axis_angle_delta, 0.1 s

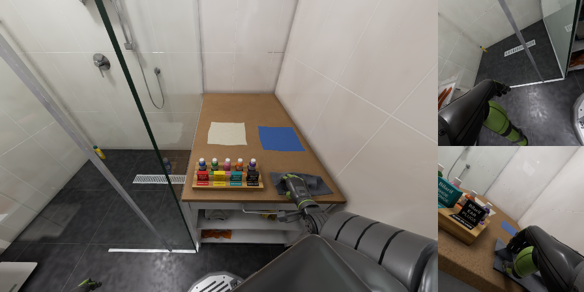R 285 -456 857, 51 -26 -82, 73 -37 57, 26, tips 15 26 125, 21 67 125, 4 67 125, -13 67 121, -28 69 109. L 280 321 724, -17 0 -99, -99 0 17, 96, tips 15 12 123, 21 -106 124, 4 -106 125, -13 -107 122, -28 -104 102. Base. Head -27 42. Camera 93 -37 1421, 66 -34 -67, -45 -89 0

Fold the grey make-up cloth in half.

right position: -0.3 0.1 1.8; rotation: 0.54 0.82 0.17 3.0; gripper: 2.6; thumb: 0.0 0.0 0.0; index: 0.0 0.0 0.0; middle: 0.0 0.0 0.0; ring: 0.0 0.0 0.0; little: 0.0 0.0 0.0
left position: 0.0 0.0 0.0; rotation: 0.32 0.95 -0.02 0.1
base: 0.0 0.0 0.0
head: -0.2 -0.1
